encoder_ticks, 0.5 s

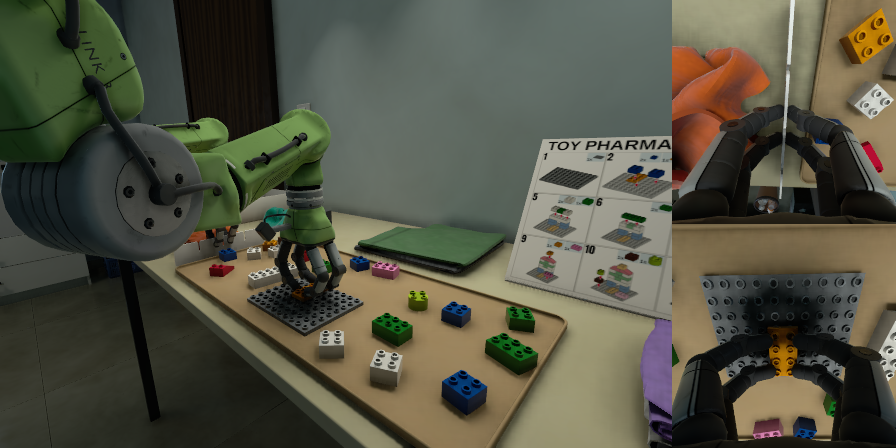R joints -27 8 -2 97 133 130 66, 426 -24 784, 0 0 -100, -7 100 0, 19, tips 19 -18 131, 18 17 131, -18 16 131, -18 -17 131. L joints 24 -21 57 59 39 -117 110, 425 352 799, 0 0 -100, 8 -100 0, 0, tips 18 8 146, 18 -6 147, -18 -7 147, -18 7 147. Torso joints 743. Base. Camera 118 -455 1031, 63 74 -24, 75 -66 -3
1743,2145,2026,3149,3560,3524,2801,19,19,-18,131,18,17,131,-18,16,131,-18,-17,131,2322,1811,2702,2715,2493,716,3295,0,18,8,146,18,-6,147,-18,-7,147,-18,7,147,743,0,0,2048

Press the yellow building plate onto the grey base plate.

1741,2142,2023,3148,3569,3512,2812,4,19,-3,120,18,-6,115,-18,-5,118,-18,7,115,2321,1808,2707,2716,2496,711,3298,17,18,19,147,18,-19,147,-18,-19,147,-18,19,147,743,0,0,2048
